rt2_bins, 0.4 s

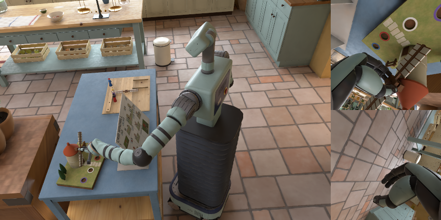R 142 -597 657, -50 -61 -61, 86 -35 -36, 30, tips 13 18 105, 17 61 105, 4 60 106. L 540 514 1005, 94 25 -24, 1 68 73, 19, tips 12 -20 105, 18 -52 105, 3 -51 106. Base. Camera -371 1046 2134, 38 -62 -68, -88 -47 -6

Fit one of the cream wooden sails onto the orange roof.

0 128 128 128 128 128 128 160 128 128 128 128 128 128 128 128 128 134 130 126 126 128 129 242 128 128 128 128 128 128 128 128 128 128 128 128
